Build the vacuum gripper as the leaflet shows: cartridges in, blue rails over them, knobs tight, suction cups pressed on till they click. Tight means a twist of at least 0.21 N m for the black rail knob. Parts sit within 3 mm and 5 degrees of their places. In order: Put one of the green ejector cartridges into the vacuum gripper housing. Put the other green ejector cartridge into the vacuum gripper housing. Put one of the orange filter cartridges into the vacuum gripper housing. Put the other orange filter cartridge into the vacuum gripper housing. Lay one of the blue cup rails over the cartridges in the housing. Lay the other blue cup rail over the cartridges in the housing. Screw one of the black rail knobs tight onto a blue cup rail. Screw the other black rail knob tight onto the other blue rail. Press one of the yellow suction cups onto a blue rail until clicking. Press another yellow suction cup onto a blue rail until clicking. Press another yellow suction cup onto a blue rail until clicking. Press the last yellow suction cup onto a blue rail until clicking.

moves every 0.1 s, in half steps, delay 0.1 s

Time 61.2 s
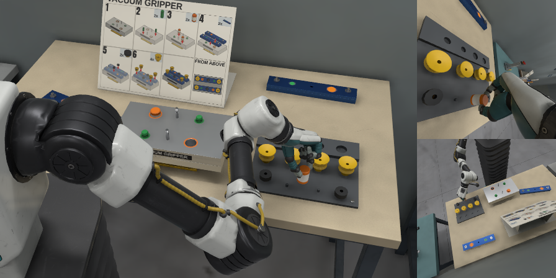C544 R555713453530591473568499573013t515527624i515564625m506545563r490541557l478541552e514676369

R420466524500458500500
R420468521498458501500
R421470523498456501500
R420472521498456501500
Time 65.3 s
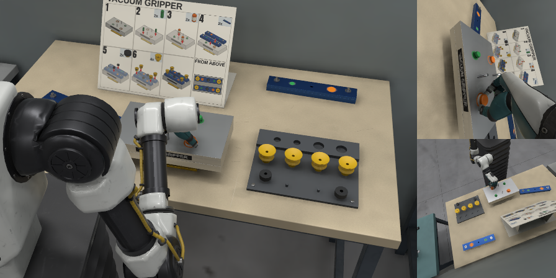C544 R489711473536591521450500587013t515527624i515564625m506545562r490543556l478542551e476696372

hold
R498498501
hold
hold
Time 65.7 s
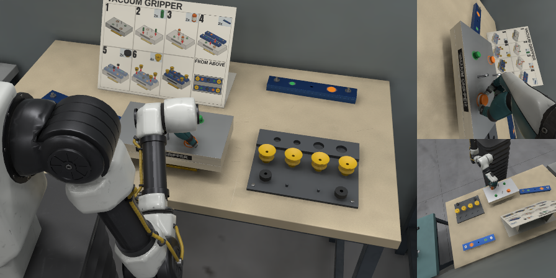C544 R489711473536591521450500587012t515527624i515564625m506545562r490543556l478542551e476696372

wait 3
Rt500507498i501493498
Rt500499500i500499500
Rt500498500i500502500
Rt500497500i500505500
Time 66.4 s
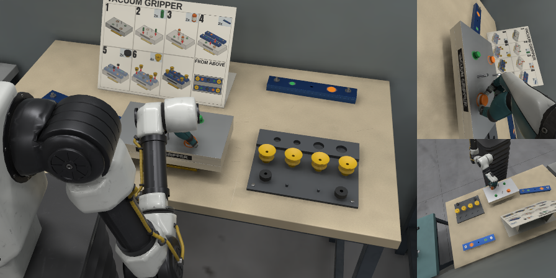C544 R489711473536591521450500587015t515525624i515564626m506545562r490543556l478542551e476696372

Rt500494500i500509500m500500502r500499502l500499501
Rt500493500i500510500m500499507r500497503l501497503
Rt500496500i500508500m500498508r500498506l501498505
Ri500505500m500499507r500499504
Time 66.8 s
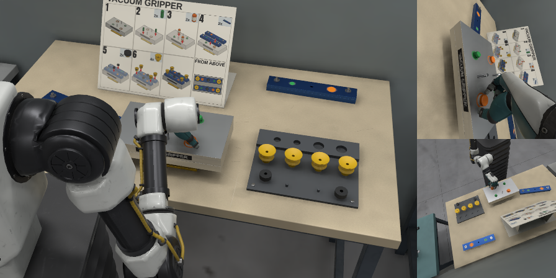C544 R489711473536591521450500587025t514519624i515574625m506544567r490541558l478540553e476696372

Rm500500505l500500502
R498496501t501504500i501498500r500500505l500500504
R498486501t501510499i501491499m500501500r500500503l500500503
R497470500t501514498i501486498m500500497r500501499l501501499
